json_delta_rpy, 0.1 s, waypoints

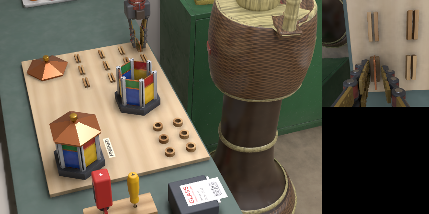R 463 -104 950, 0 0 -100, 98 20 0, 22. Base. Camera 564 1667 2111, -8 -76 -65, -99 11 0

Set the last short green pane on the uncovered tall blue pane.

{"arm": {"position": {"x": -1.0, "y": 0.0, "z": 0.5}, "rotation": {"roll": 0.1, "pitch": -0.2, "yaw": -0.3}, "grip": 0.00}}
